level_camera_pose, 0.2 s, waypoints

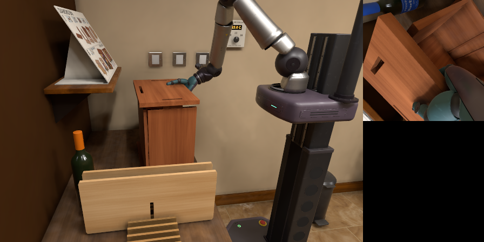R -56 259 1112, -93 -12 -35, -19 96 18, 11, tips 20 37 123, 24 65 126, 4 61 126, -14 58 119, -27 55 109. Base. Camera 631, 1 37 93, 100 -2 0
R486565528407488465481596518011t500500500i500500500m500500500r500500500l500500500 B500500500

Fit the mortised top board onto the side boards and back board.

R486568528407487466481597515000t496537478i496474490m500484492r501497500l500501500 B500501500
